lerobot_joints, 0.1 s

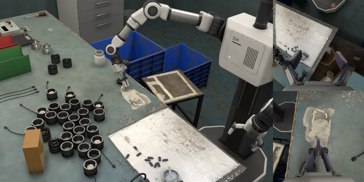R joints 112 36 69 17 -61 42, 565 -427 52, -5 57 -82, 100 9 0, 2. L joints 143 26 101 -1 -45 6, 538 325 210, 0 -34 -94, -34 88 -32, 96. Torso joints 619. Camera 1404 721 1060, -50 -63 -59, -80 60 4
{"right_j1.pos": 111.6, "right_j2.pos": 35.9, "right_j3.pos": 69.2, "right_j4.pos": 17.1, "right_j5.pos": -61.3, "right_j6.pos": 42.1, "right_grip.pos": 2, "left_j1.pos": 143.3, "left_j2.pos": 25.6, "left_j3.pos": 100.6, "left_j4.pos": -1.5, "left_j5.pos": -44.9, "left_j6.pos": 6.0, "left_grip.pos": 100, "t1.pos": 618.5}

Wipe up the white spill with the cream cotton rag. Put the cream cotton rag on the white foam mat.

{"right_j1.pos": 112.3, "right_j2.pos": 35.8, "right_j3.pos": 70.0, "right_j4.pos": 16.8, "right_j5.pos": -61.1, "right_j6.pos": 42.5, "right_grip.pos": 2, "left_j1.pos": 143.3, "left_j2.pos": 25.6, "left_j3.pos": 100.6, "left_j4.pos": -1.5, "left_j5.pos": -44.9, "left_j6.pos": 6.0, "left_grip.pos": 100, "t1.pos": 618.6}
